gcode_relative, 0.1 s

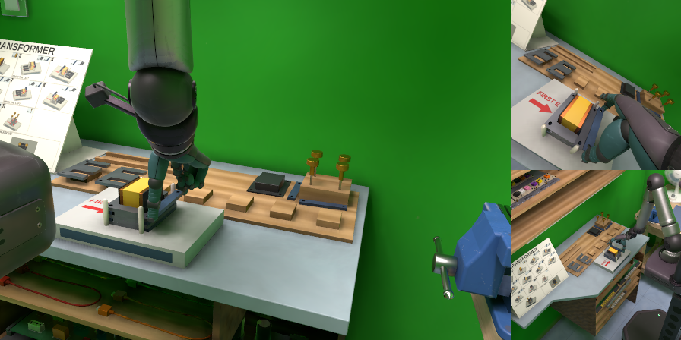R 440 -15 72, 0 21 -98, 100 10 2, 96, tips 11 2 125, 24 129 112, 4 108 125, -10 40 66, -21 39 60. Base. Camera -103 -341 361, 89 29 -34, 33 -94 6

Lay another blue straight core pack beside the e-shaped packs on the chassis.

G91 G1 X0.2 Y2.0 Z-1.5 A0.0 B0.0 C0.0 S86.0
